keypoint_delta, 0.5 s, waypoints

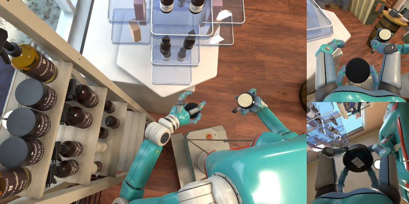R 395 849 194, -61 -79 -6, 71 -52 -48, 60, tips 0 -37 122, 37 0 122, 0 37 122, -36 0 122. L 165 816 173, 71 40 58, 56 -82 -11, 85, tips 0 47 123, 47 0 123, 0 -51 123, -51 0 123. Camera 1784, 0 98 22, 100 0 0

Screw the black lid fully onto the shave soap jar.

R500500501512492493490508506t500534486i453500472m503454473r544500474 L646490520512489465550477470t500500500i500500500m500541490r541500490
